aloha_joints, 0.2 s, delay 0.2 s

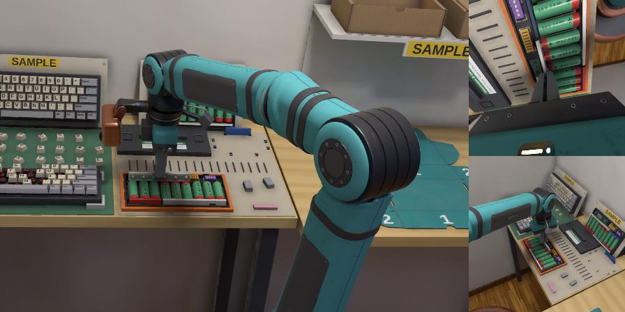R joints -5 -13 121 0 73 -65, 505 35 44, 0 0 -100, -94 35 0, 4. Camera -721 670 917, 72 -48 -51, -49 -86 12
[-0.080, -0.233, 2.103, 0.000, 1.270, -1.133, 0.03]

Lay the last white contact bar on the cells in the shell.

[-0.087, -0.244, 2.123, -0.018, 1.227, -1.120, 0.00]
